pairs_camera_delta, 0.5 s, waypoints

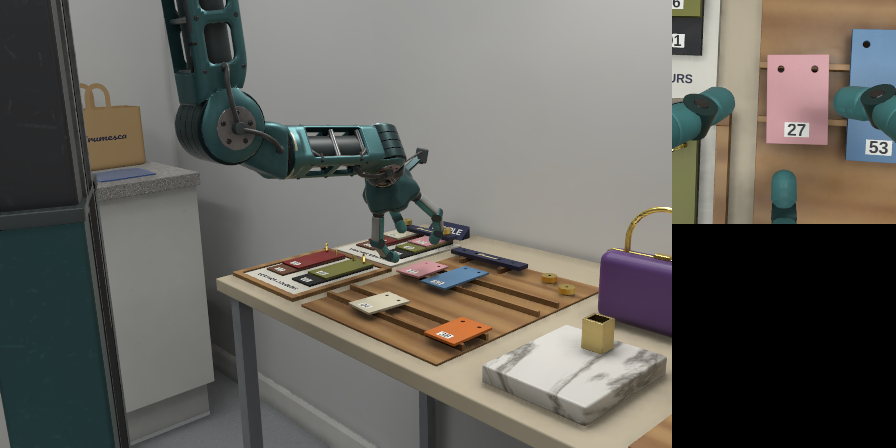R 129 27 1171, 35 75 56, 24 51 -83, 70, tips 0 -43 152, 38 22 153, -37 21 152. Base. Camera 1193, -4 -97 -24

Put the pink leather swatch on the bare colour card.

position x=+8 y=+4 z=-4 rotation rx=-1.3 ry=+0.3 rz=-0.2 grip=-1 thumb thumb_x=+0 thumb_y=+0 thumb_z=+0 index index_x=+0 index_y=+0 index_z=+0 middle middle_x=+1 middle_y=+0 middle_z=+0 | base forward=+0 left=+0 turn_left=+0.0
